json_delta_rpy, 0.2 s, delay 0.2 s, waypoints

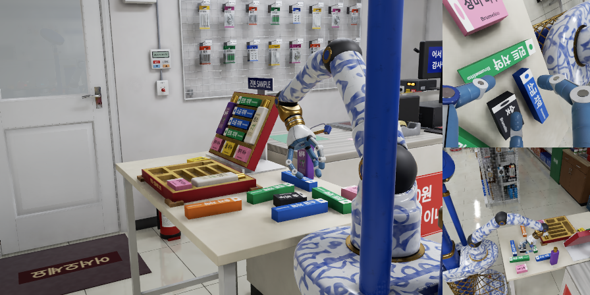R 434 -102 99, -62 5 -79, -42 82 38, 63, tips 0 -40 147, 34 20 147, -34 20 147. Base. Camera -565 686 436, 88 -43 -20, -44 -90 -3

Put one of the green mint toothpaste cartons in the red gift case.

{"arm": {"position": {"x": -41.3, "y": -33.1, "z": -21.6}, "rotation": {"roll": -4.4, "pitch": 7.0, "yaw": -8.7}, "grip": 0.45, "thumb": {"thumb_x": 0.0, "thumb_y": -0.2, "thumb_z": 0.0}, "index": {"index_x": 0.3, "index_y": 0.3, "index_z": 0.0}, "middle": {"middle_x": 0.4, "middle_y": -0.2, "middle_z": -0.8}}}
